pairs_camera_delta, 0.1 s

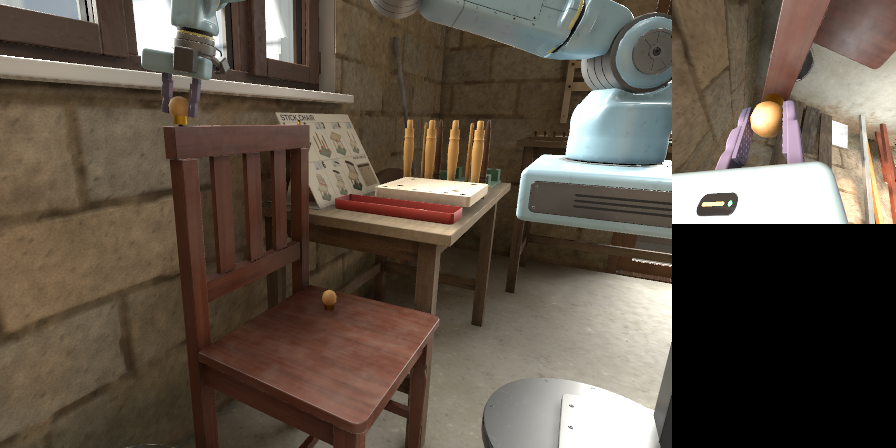R -252 -197 693, -17 95 26, 99 17 3, 32. Camera 892, 1 -97 -25

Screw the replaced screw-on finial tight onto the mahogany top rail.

position x=-2 y=+2 z=-8 rotation rx=-7.0 ry=+23.9 rz=+7.1 grip=-8
